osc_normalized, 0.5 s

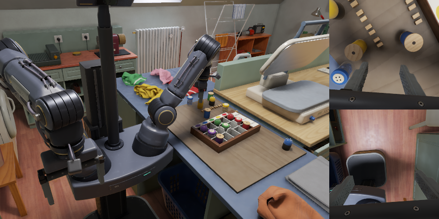R 370 -247 1136, 0 0 -100, 0 -100 0, 110. L -108 590 964, 1 0 -100, 80 -61 0, 56. Base. Camera 813 -304 1598, -71 49 -50, 55 84 4

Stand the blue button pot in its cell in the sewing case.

[-0.004, 0.003, 0.002, 0.000, 0.000, 0.000, -1.00, -0.606, 0.102, -0.044, -0.009, 0.000, 0.259, -0.02, 0.000, 0.000, 0.000]
